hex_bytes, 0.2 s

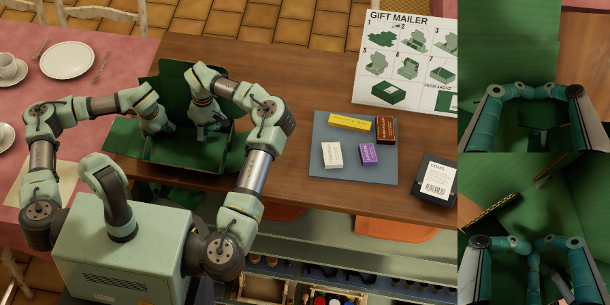R -107 1500 1241, 0 100 0, -96 0 -29, 2, tips 0 -12 122, 7 4 129, -6 3 119. L -257 1543 1291, 7 95 29, -29 -26 92, 0, tips 0 7 131, 5 -2 131, -11 -3 132. Base. Camera 1555, -2 79 61, 100 3 0

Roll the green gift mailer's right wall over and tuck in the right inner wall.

8BC7EB69581E7CF751BBB80071B8908E388884E7168878958037FD7FB800800800F36800800800800800800800800800800800800
